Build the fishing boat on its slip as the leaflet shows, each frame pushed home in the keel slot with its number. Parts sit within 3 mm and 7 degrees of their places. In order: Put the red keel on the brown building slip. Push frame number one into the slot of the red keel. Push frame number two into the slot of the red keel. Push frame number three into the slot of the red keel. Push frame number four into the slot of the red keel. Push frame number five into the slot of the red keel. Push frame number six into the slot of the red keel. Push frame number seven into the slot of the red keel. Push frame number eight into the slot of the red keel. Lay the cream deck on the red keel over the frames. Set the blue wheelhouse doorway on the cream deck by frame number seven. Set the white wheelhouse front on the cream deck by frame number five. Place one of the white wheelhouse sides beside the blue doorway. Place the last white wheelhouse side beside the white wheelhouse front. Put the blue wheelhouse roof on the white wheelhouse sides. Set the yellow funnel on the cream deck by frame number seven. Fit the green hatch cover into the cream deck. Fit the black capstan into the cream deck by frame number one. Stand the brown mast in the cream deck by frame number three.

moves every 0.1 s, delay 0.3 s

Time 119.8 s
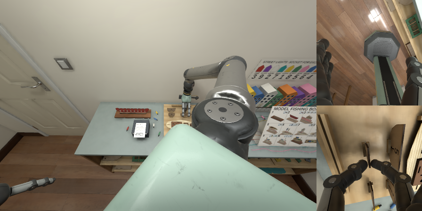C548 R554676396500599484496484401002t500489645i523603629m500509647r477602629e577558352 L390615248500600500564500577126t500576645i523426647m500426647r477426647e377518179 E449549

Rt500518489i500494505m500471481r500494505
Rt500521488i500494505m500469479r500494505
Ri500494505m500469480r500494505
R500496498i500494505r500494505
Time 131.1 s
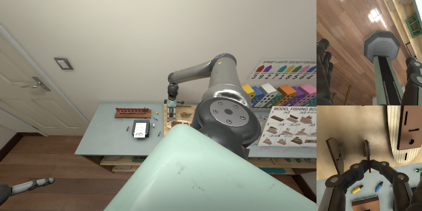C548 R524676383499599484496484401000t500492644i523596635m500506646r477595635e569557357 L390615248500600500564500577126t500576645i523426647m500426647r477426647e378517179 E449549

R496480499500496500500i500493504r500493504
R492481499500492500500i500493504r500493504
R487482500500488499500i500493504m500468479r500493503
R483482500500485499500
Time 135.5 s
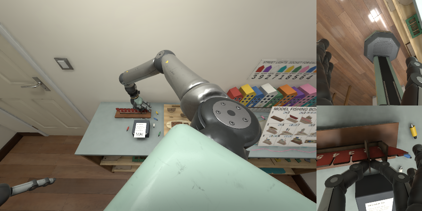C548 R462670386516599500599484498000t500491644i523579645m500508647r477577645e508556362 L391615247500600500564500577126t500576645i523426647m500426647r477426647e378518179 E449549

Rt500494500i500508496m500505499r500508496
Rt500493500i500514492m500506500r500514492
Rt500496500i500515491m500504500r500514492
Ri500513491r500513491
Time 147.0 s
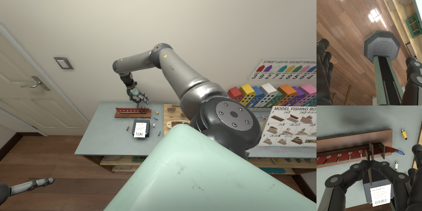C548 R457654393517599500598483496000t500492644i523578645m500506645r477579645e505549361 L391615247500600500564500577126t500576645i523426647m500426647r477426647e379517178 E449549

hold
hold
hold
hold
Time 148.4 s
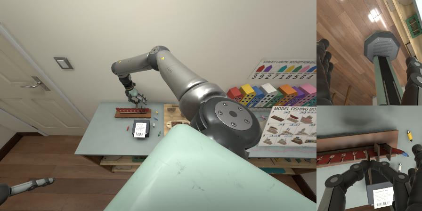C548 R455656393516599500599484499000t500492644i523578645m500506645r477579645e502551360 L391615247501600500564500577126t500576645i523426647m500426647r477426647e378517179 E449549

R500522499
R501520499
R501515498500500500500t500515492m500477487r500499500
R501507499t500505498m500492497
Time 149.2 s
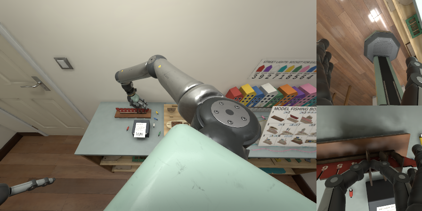C548 R455669393515599500599485499000t500492644i523578645m500508646r477578645e499559358 L391615247500600500564500577126t500576645i523426647m500426647r477426647e378517179 E449549

Rt500497500m500502500
Rt500496500m500503500
Rm500502499
Rt500497500i500510495m500502500r500510495
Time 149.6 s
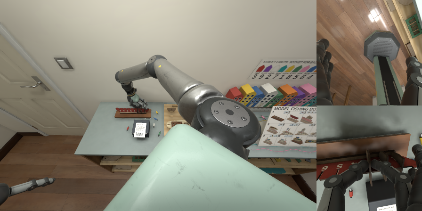C548 R455670393515599500599485499001t500490644i523578645m500509646r477579645e499560358 L391615247501600500564500577126t500576645i523426647m500426647r477426647e378517178 E449549

Ri500516491m500502501r500514492
R501495499t500498501i500519488m500502501r500517489
R501490499t500498501i500513491r500514490
R501485499i500510492m500501500r500510492
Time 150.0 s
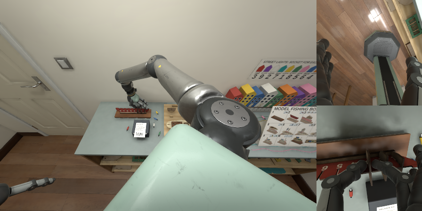C548 R455669393515599500599485499007t500487644i523582643m500512646r477584643e500559358 L391615247500600500564500577126t500576645i523426647m500426647r477426647e378517179 E449549

R502481498t500498500i500506495m500502500r500506495
R510481499500503500500t500495500m500505500
R521483499500507500500i500502498r500504497
R533487500500511500500
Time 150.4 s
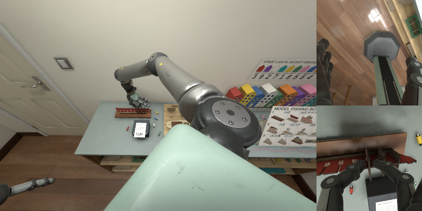C548 R455665393515599500599485499011t500485645i523599632m500513646r477600631e501557359 L391615247501600500564500577126t500576645i523426647m500426647r477426647e378517178 E449549

R541489500499514500500i500501499r500502498
R547492500499517500500
R551494500500518500500
R554497499500518499500
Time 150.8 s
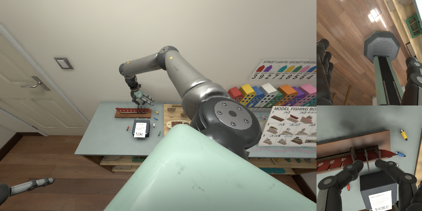C548 R466658393515599499598485487019t500481645i523602629m500518646r477602629e511552363 L391615247501600500564500577126t500576645i523426647m500426647r477426647e379517178 E449549

R555498499499519499500
R554500500499519500500
R554501500500518500500
R554502500500518500500e542500491
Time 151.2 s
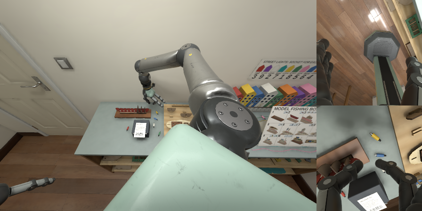C548 R488656393514599495591485461020t500480645i523602629m500518646r477603629e533551365 L391615247501600500564500577126t500576645i523426647m500426647r477426647e378517178 E449549

R554502500499519500500
R554503499499519499500
R555504499500519499500
R554505499500518500500
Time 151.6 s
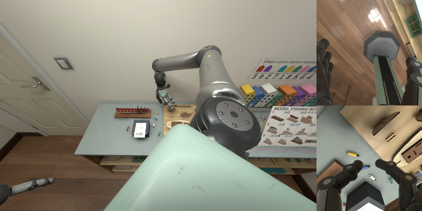C548 R511658394511599491576485437020t500480645i523602629m500518646r477603629e554552362 L391615248500600500564500577126t500576645i523426647m500426647r477426647e378517178 E449549

R554505499500518500500
R555505500500519499500
R554505500500518500500
R554505499500518500500
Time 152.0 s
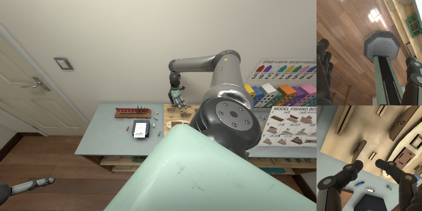C548 R532659394509599487558485420020t500480645i523602629m500518646r477603629e571554356 L390615248500600500564500577126t500576645i523426647m500426647r477426647e378517179 E449549

R553505499500519500500
R552505500500518499500
R550505500500517499500
R544504500500516500500
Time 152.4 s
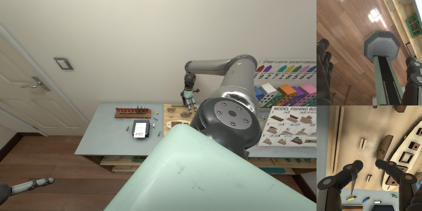C548 R558663394505599485530484406020t500480645i523602629m500518646r477603629e583555348 L390615248500600500564500577126t500576645i523426647m500426647r477426647e377517179 E449549

R538503499500514500500
R527502499501510500500
R517501498501506499500
R508499499
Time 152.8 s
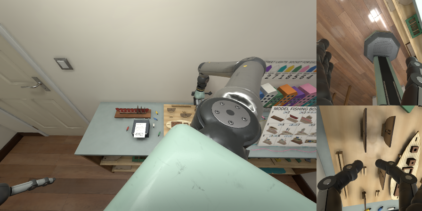C548 R579665395501599483505483402020t500480645i523602629m500518646r477603629e589556344 L390615248500600500564500577126t500576645i523426647m500426647r477426647e377517179 E449549

R503499499500501500500
R500499499
hold
hold
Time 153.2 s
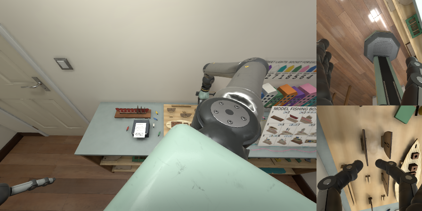C548 R585666395500599484497484401020t500480645i523602629m500518646r477603629e590556343 L390615248500600500564500577126t500576645i523426647m500426647r477426647e377517179 E449549

hold
hold
R499498498
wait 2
R501507499
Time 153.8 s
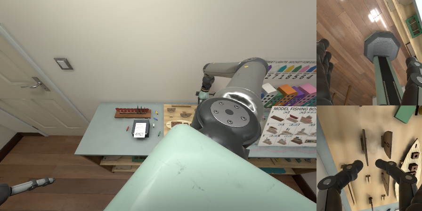C548 R585666395500599484497484401020t500480645i523602629m500518646r477603629e590556343 L390615248500600500564500577126t500576645i523426647m500426647r477426647e377517179 E449549

R501514499t500501500m500499500
R501517499t500505500m500495500
R500516500
R500513499t500505500m500495500
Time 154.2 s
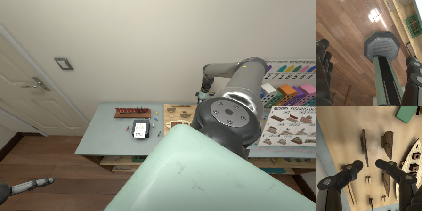C548 R585668395500599484497484401020t500480645i523602629m500518646r477603629e590556343 L390615248500600500564500577126t500576645i523426647m500426647r477426647e377517179 E449549

R500509498t500505500m500495500
R501504498t500505500m500495500
Rt500505500m500495500
Rt500505500m500495500
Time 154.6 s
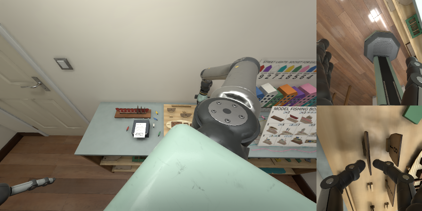C548 R585674395500599483497483401011t500484645i523602629m500514646r477603629e586557346 L390615248500600500564500577126t500576645i523426647m500426647r477426647e377517179 E449549

Rt500505500m500495500
Rt500501500m500499500
Rt500507496i500498502m500487493r500497502
Rt500515492i500496504m500475485r500494505
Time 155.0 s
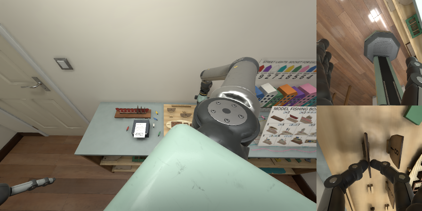C548 R585676395500599484497484401001t500490645i523602629m500508647r477603629e585557347 L390615248500600500564500577126t500576645i523426647m500426647r477426647e377517179 E449549

Rt500521487i500494505m500468478r500494505
Ri500494505m500469480r500494505
Rt500520489i500494505r500494505
Ri500494505r500493505
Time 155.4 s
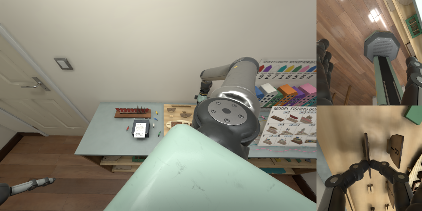C548 R585676395500599484497484401000t500492644i523600631m500506646r477599632e585557347 L390615248500600500564500577126t500576645i523426647m500426647r477426647e377517179 E449549

Ri500493505r500493504
Rr500493504
Rr500493504
Ri500496502r500493504
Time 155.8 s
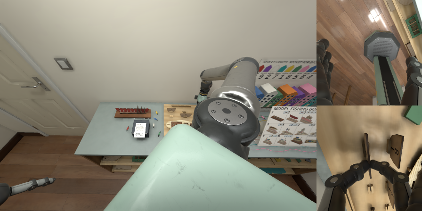C548 R585676395500599484497484401000t500492644i523593637m500506646r477592638e585557347 L390615248500600500564500577126t500576645i523426647m500426647r477426647e377517179 E449549

Ri500496503m500469480r500493504
R500495499i500495503r500494503
R500490499
R500485498i500501499r500497501
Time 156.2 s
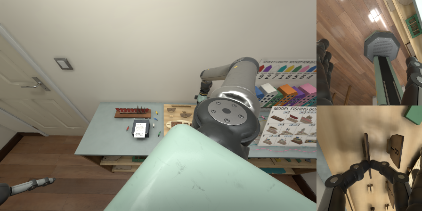C548 R585676395500599484497484401000t500492644i523587641m500506646r477583643e585557347 L390615248500600500564500577126t500576645i523426647m500426647r477426647e377517179 E449549

R499482498i500500499
R490480498500497500500i500499500
R480480497500494500500i500497502
R470481497500491500500i500495502
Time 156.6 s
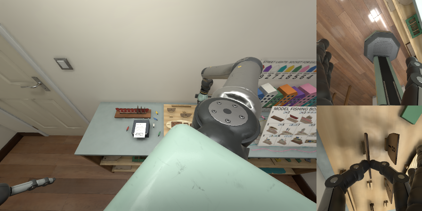C548 R585672395500599484497484401000t500492644i523584643m500506646r477579645e587556345 L390615248500600500564500577126t500576645i523426647m500426647r477426647e377517179 E449549

R464482497499489500500
R457482496499487500500i500498501
R452483495500486500500i500498501
R450485495500484500500
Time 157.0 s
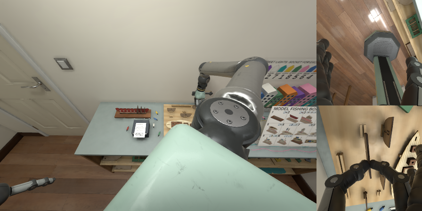C548 R577664395501599484505484401000t500492644i523582644m500506646r477577645e590555343 L390615248500600500564500577126t500576645i523426647m500426647r477426647e377517179 E449549

R448486495500483500500
R447487495500482500500
R446489496500481500500
R446490496499481500500
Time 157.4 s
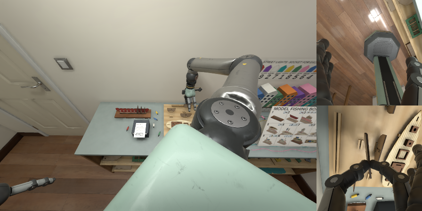C548 R555657393505599485529484406000t500492644i523578645m500506646r477577645e586554346 L390615248500600500564500577126t500576645i523426647m500426647r477426647e377517179 E449549

R446491495499482500500
R446493494500482500500
R447494494500481500500e460493517
R447495494500482501500e455487516 Le500500502
